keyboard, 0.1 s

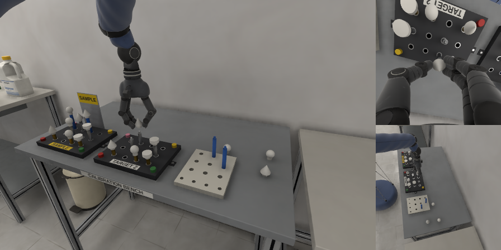R -201 344 712, -1 100 0, -99 -1 17, 22, tips 0 -23 176, 15 21 178, -15 21 178. Base. Camera 462, -1 45 89, 100 2 0

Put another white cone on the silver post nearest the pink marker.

> d1 f2 s1 x15
